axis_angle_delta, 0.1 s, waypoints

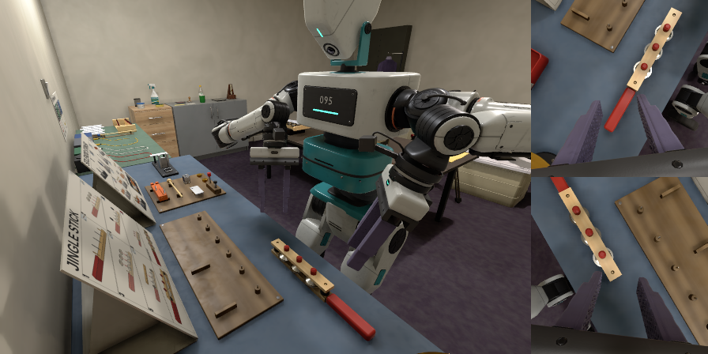R 361 39 920, 21 27 -94, 79 -61 0, 50. L 359 306 952, 22 -28 -93, -78 -62 0, 50. Base. Camera 716 539 1283, -50 -76 -40, -83 56 -1

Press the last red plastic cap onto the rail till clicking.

right position: 0.0 -3.8 3.2; rotation: -0.04 0.46 -0.89 0.3
left position: 0.0 0.0 0.0; rotation: 0.65 0.15 -0.75 0.5
base: 0.0 0.0 0.0
